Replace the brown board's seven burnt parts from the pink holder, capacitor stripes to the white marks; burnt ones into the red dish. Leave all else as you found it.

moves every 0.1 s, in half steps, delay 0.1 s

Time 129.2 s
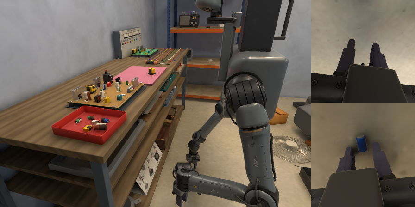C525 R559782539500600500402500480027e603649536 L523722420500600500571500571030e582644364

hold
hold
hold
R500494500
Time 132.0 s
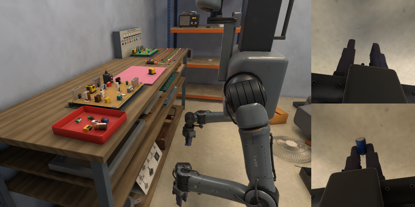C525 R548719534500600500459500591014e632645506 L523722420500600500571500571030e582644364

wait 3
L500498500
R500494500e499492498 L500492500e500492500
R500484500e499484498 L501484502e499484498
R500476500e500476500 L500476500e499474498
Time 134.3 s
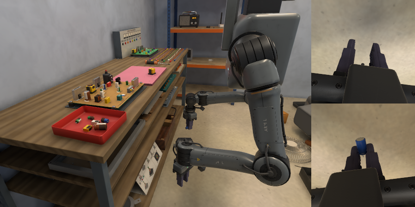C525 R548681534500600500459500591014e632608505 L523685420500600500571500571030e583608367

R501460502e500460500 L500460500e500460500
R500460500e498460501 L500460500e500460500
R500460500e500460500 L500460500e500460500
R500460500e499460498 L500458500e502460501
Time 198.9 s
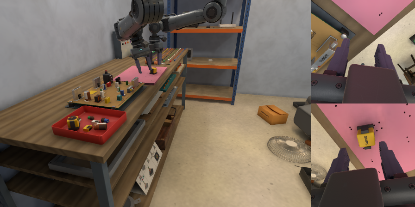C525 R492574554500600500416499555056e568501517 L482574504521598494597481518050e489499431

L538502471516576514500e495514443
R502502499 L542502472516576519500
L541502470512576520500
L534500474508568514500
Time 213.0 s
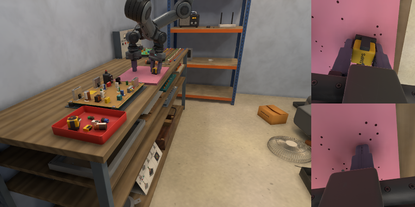C525 R457590570500600500406500534000e536497583 L492588552486599504583514447038e477497474

R476502503 L478502502
R474502505 L476502503
R478502504 L480502502
R485504504 L486502502
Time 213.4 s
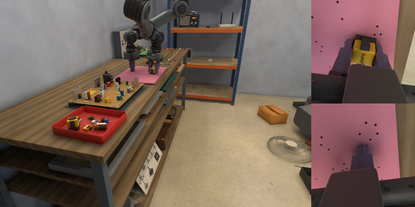C525 R452590570500600500406500533000e530495582 L487588552486599503584514447038e476496474

R493508504 L492502500
R501514504
R507522504
R512530505
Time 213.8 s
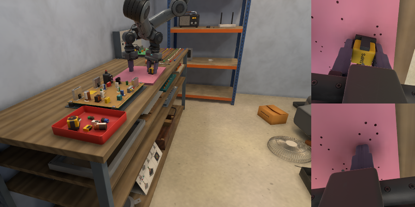C525 R451590570500600500406500533000e530494582 L486588553486599503584514447038e476496474

R514534504
R516536506 L500500500
L504500499
L510498497504500505500
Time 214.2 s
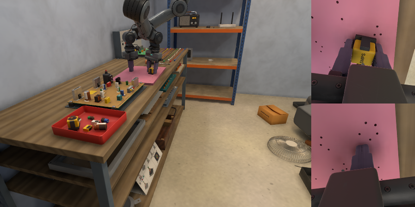C525 R451590570500600500406500533000e530494582 L486588553486599503584514447038e476496474

R515536508 L514498498
L520496497504500507500
L524496497
R513534509 L526496497502500508500
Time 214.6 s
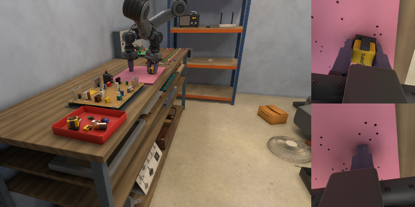C525 R451590570500600500406500533000e530495582 L486588553485599504584514447039e476496474

L528496496
hold
L528496496504502505500
hold
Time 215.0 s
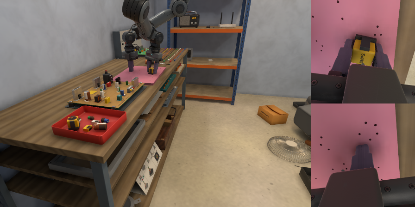C525 R451590570500600500406500533000e530495582 L486588553484599504584515447039e476496474

hold
hold
L528494496
hold
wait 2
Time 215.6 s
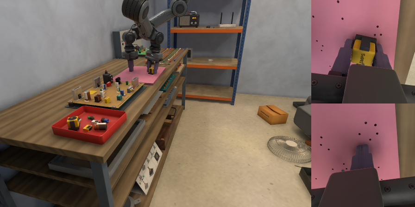C525 R451590570500600500406500533000e530495582 L486588553483599504583516447039e475496474

hold
hold
L528494496502500506500
hold
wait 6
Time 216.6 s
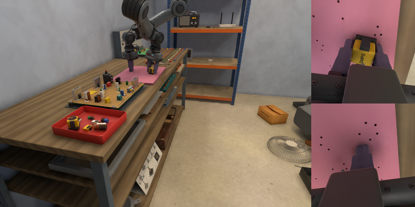C525 R451590570500600500406500533000e530495582 L486588553482598504584517448039e475496474

hold
L528494496504502505500
hold
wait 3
L528492496
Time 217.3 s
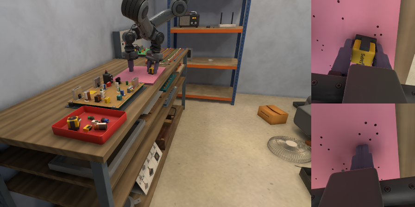C525 R451590570500600500406500533000e530495582 L486588553482598505583518448039e475496474

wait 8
L526492497501502504500
hold
hold
hold
hold
hold
L528492496
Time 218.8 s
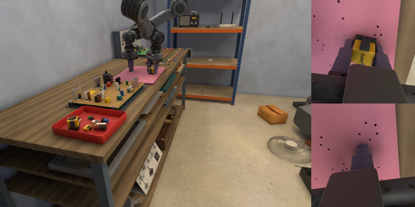C525 R451590570500600500406500533000e530495582 L486588553481598505583519448039e475496474

L531490498
L532490497
L534490497503502503500
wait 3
L534490497501502504500
hold
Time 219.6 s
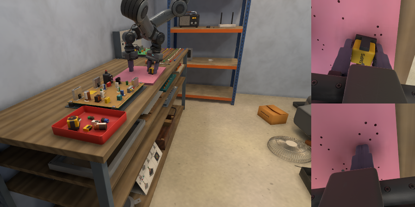C525 R451590570500600500406500533000e530495582 L486588553480598505583519448039e474496474

L534490497503502503500
hold
hold
hold
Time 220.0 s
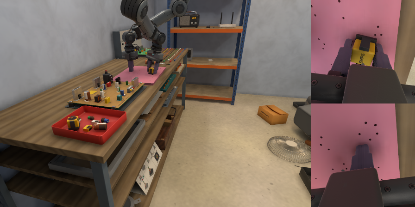C525 R451590570500600500406500533000e530495582 L486588552478597504583521448040e474496474

hold
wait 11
L532492497504504501500
hold
hold
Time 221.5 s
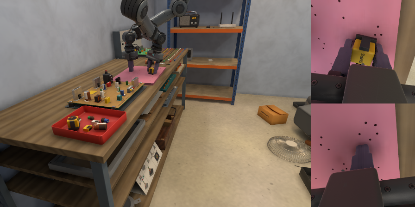C525 R451590570500600500406500533000e530495582 L486588552478597505583522448039e474496474

hold
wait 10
L532492497502504501500
hold
hold
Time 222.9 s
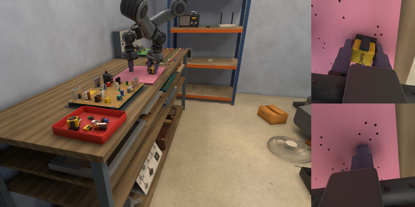C525 R451590570500600500406500533000e530495582 L486588552477597505583522449039e474496475

hold
hold
hold
hold
hold
hold
hold
L532492497504504501500
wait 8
L531492498
hold
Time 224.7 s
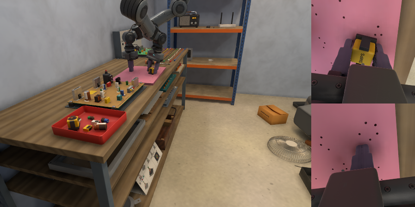C525 R451590570500600500406500533000e530495582 L486588552476597505583523449039e474496475

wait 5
L531492498504504501500
hold
hold
hold
hold
L531492498502506501500
hold
hold
hold
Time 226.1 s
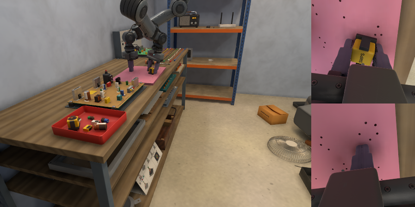C525 R451590570500600500406500533000e530495582 L486588552475597505583524449040e474495475

L527498499504504501490
L527498499502502501490
L526498497502502499490
L526498497502502499490
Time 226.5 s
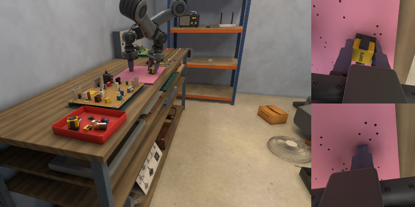C525 R451590570500600500406500533000e530495582 L487587553475597506582525448036e473495475

L526498497502502499490
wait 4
L528498496501502498500
L530496496501502496500
L532494495500502494500
L534492495500502494500
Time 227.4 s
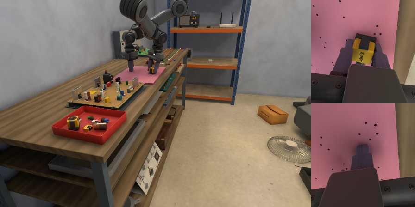C525 R451590570500600500406500533000e530495582 L487587553476597505582523448036e474496474

hold
hold
L534494495503502497500
hold
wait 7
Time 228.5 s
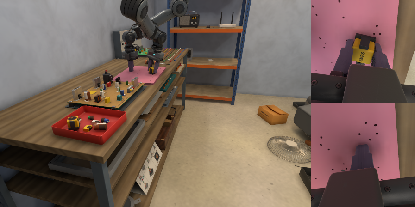C525 R451590570500600500406500533000e530495582 L487587553477597505582522448035e474496474

hold
hold
L536494494
hold
hold
L536494494502502499500
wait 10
L536494494502502499500
hold
hold
hold
hold
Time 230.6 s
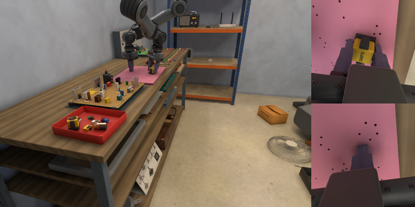C525 R451590570500600500406500533000e530495582 L487587553477597506582523448036e474496474

hold
hold
hold
hold
hold
hold
hold
L536494494502502499500
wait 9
L537494492
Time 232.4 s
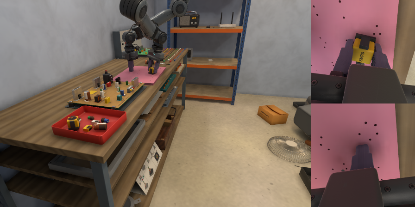C525 R451590570500600500406500533000e530495582 L487587553476597506582524448036e473495474

hold
hold
L537494492500502500500
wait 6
L537494492502502499500
hold
hold
hold
hold
L537494492500502500500
hold
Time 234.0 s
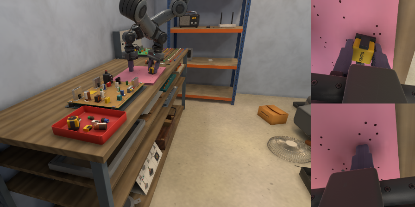C525 R451590570500600500406500533000e530495582 L487587553475597506582524448036e473495474

hold
L537494492499502498500
L537492492499502496500
hold
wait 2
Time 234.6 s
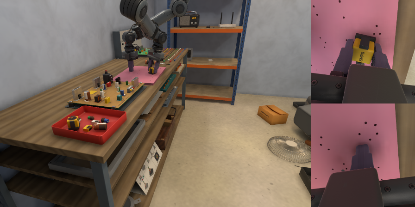C525 R451590570500600500406500533000e530495582 L487587553476597506582523448035e474496474

hold
hold
hold
hold
hold
hold
hold
hold
hold
hold
L537492492502502499500
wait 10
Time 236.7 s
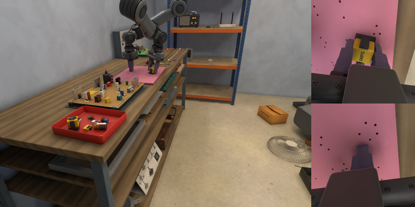C525 R451590570500600500406500533000e530495582 L487587553476597507582524448035e473495474

hold
hold
hold
hold
L537494492
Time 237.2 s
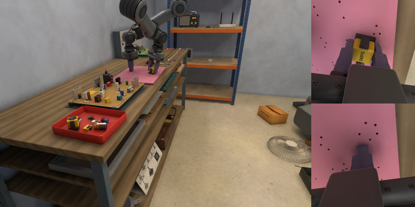C525 R451590570500600500406500533000e530495582 L487587553476597506582524447035e473495474

hold
L531498491502498499490
L526498489499496498490
L526498489501494498490
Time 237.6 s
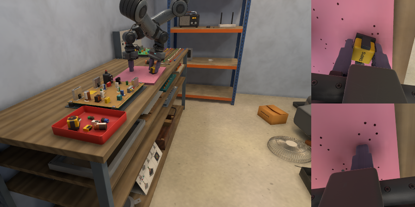C525 R451590570500600500406500533000e530495582 L488586553476597507580524445037e473495474

L525498487502494499500
hold
L523498487
hold
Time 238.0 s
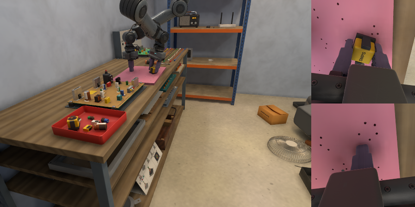C525 R451590570500600500406500533000e530495582 L489586553474596507580525446037e473495475

hold
hold
hold
hold
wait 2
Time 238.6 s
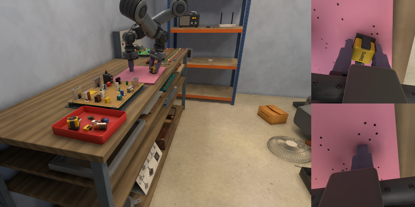C525 R451590570500600500406500533000e530495582 L489586553474596507580526446037e473495475

hold
hold
hold
hold
hold
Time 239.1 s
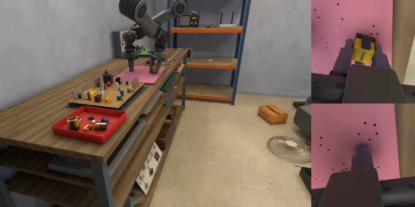C525 R451590570500600500406500533000e530495582 L489586553473596508580527446037e472495475

hold
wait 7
L520502488500494494500
hold
hold
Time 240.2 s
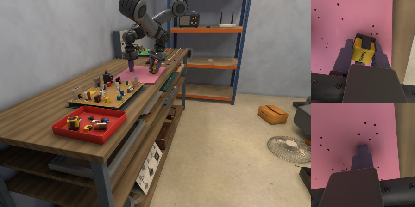C525 R451590570500600500406500533000e530495582 L489586553473596508580527446037e472495475

hold
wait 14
L520502488500494494500
hold
hold
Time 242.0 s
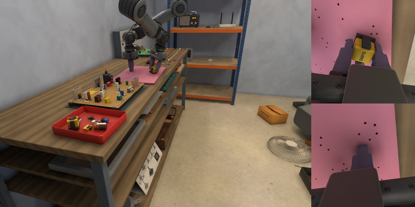C525 R451590570500600500406500533000e530495582 L489585553472596508579528446037e472495475

hold
hold
hold
hold
hold
hold
hold
hold
hold
L518502489498494494500
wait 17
L518504489500494494500
hold
L518504489498494494500
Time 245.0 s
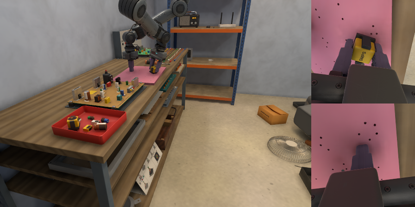C525 R451590570500600500406500533000e530495582 L489585553471595509579529446037e472494475

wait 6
L516504489
hold
hold
hold
hold
hold
L516504489501494496500
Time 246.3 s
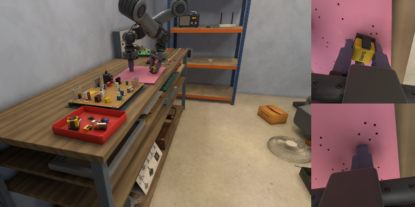C525 R451590570500600500406500533000e530495582 L489585553471595508579529446037e472494475

hold
L516504489498494494500
hold
hold
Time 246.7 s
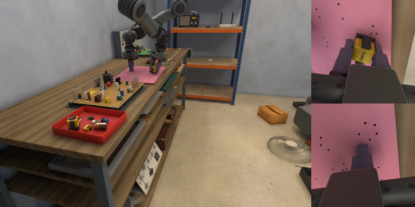C525 R451590570500600500406500533000e530495582 L489585553471595509579530446037e471494475

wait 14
R511534509 L512504490499500496500
R512536507 L510504491499506496500
R516536504 L507504494499512496500
R519538503 L503504497499516498500
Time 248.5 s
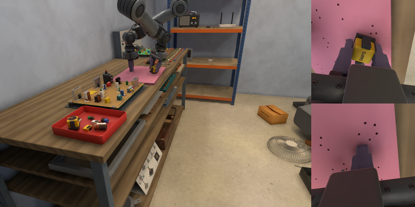C525 R451590570500600500406500533000e531495582 L489585553471595510577530443037e470494475

R521538500 L501502498499516498500
R523538500 L499502498499512498500
L498502499499506496490
L498502499498500494500
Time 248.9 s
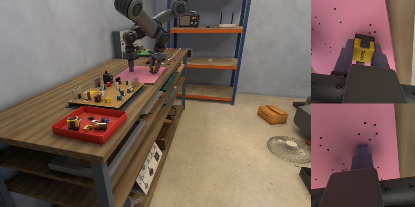C525 R451590570499600500406499533000e531495582 L489585553474596513570528434034e468493475

L498502499498498494500
L498502499498498494500
L498502499498498494500
L498502499498498494500
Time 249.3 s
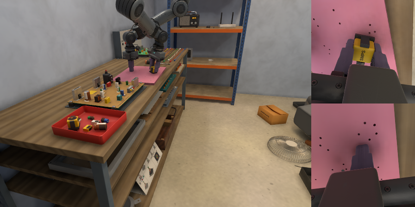C525 R451590570499600500406499533000e531495582 L489585553479597510571522433034e470494474

L498502499498496494500
L498502499498496494500
L498502499498498494500
L498502499499498496500
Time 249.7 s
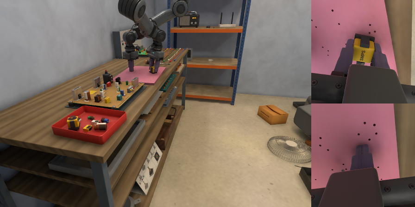C525 R451590570499600500406499533000e531495582 L489585554485599508572517433034e472495474

L498500499499496496500
L496500499498496494500
L496500499498498494500
L496500499498498494500
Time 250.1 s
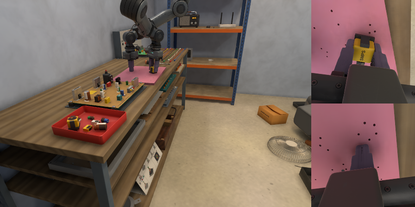C525 R451590570499600500406499533000e531495582 L489585554489599506573512432034e473495475

L496500499498496494500
L496500499496496493500
L496500501496496493500
L496500501496496493500
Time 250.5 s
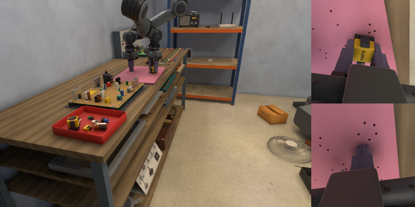C525 R451590570499600500406499533000e531495583 L488586554493600505573508432034e474496475

L494500502496496493500
L494498502493496491500
L494498502494496493500
L495498504495496495500
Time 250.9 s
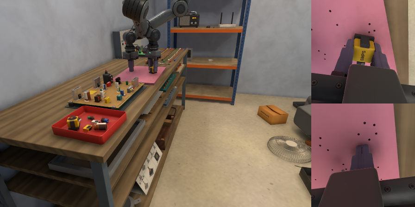C525 R451590570499600500406499533000e531495583 L488586553497600503573504432034e475496476

hold
L495498504496496495500
hold
hold
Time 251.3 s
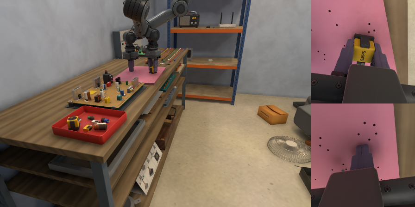C525 R451590570499600500406499533000e531495583 L488586553498600502573503432034e476496477

hold
hold
L495496504
L493494504
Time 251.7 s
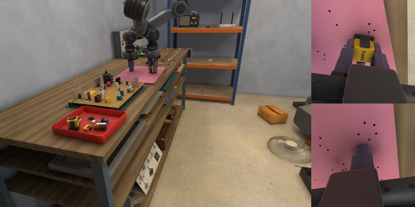C525 R451590570499600500406499533000e531495583 L488586553499600502573502432034e476496477

L493492504
L502496501
hold
hold
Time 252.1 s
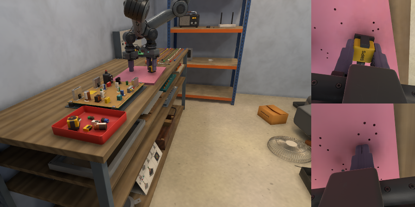C525 R451590570499600500406499533000e531495583 L487584554500600501574501433033e476496478

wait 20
L507502496
L509502495
hold
hold
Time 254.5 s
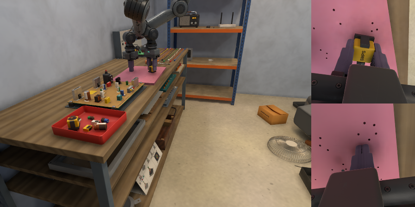C525 R451590570499600500406499533000e531495582 L487584554500600501574501433033e476496477

L506500498
R523536500 L508494498
R518532499 L507488496
R515526500 L509482495
